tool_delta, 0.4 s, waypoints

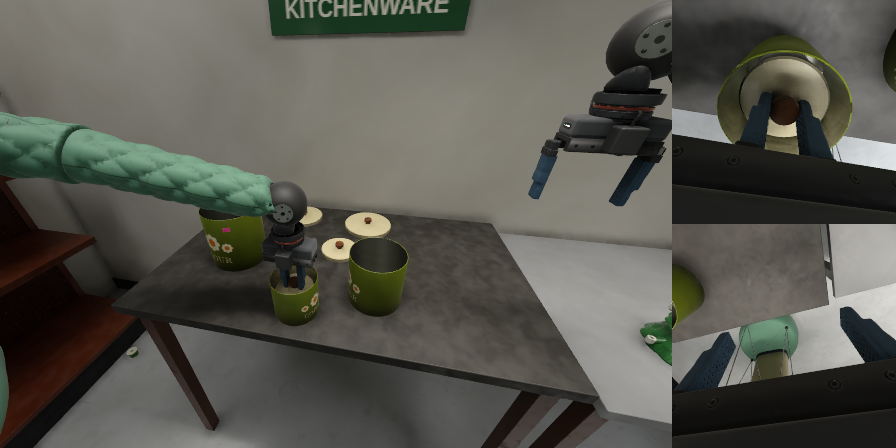R 403 178 391, 0 100 0, 97 0 -23, 110. L -100 431 446, 0 100 0, 97 0 -23, 26. Base. Camera 520, 0 52 86, 100 0 0

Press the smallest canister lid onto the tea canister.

R500500500 L500500500500500500524
